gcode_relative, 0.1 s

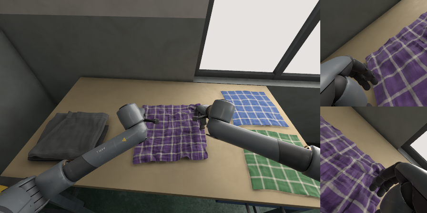R 606 -148 800, 0 -1 -100, 99 14 0, 54, tips 16 12 124, 27 82 124, 6 82 125, -16 82 121. L 562 134 802, 0 0 -100, -99 -14 0, 54, tips 16 -12 124, 27 -82 125, 6 -82 125, -16 -82 121. Base. Head 5 45. Camera 150 7 1363, 69 6 -72, 9 -100 0

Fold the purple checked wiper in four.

T1 G91 G1 X-0.8 Y0.0 Z-5.8 A0.0 B0.0 C0.0 S53.6
T2 G91 G1 X-0.9 Y-1.1 Z-5.6 A0.0 B0.0 C0.0 S54.2
